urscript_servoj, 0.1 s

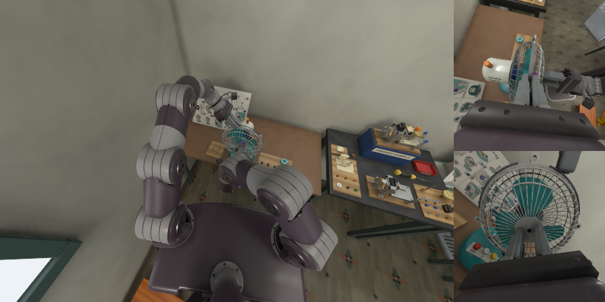R joints -49 46 66 64 61 -88 117, 475 -3 215, 98 -20 0, -10 -50 86, 24. L joints -2 44 12 68 -138 -69 -119, 537 30 343, -12 -62 -77, -98 20 -1, 8. Torso joints 800. Base. Camera 9 9 903, 55 7 -84, 12 -99 0
servoj([-0.8638, 0.8038, 1.1442, 1.1222, 1.0675, -1.5366, 2.0391]) # right
rq_move(191) # right
servoj([-0.0409, 0.7638, 0.2088, 1.1945, -2.4059, -1.2047, -2.0856]) # left
rq_move(232) # left
set_torso([0.800])
set_base([0.000, 0.000, 0.0000])

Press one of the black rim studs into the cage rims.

servoj([-0.8382, 0.8144, 1.1258, 1.1062, 1.0479, -1.5201, 2.0192]) # right
servoj([-0.0393, 0.7705, 0.2040, 1.1883, -2.4162, -1.2249, -2.0763]) # left
rq_move(255) # left
set_base([0.000, 0.000, 0.0002])
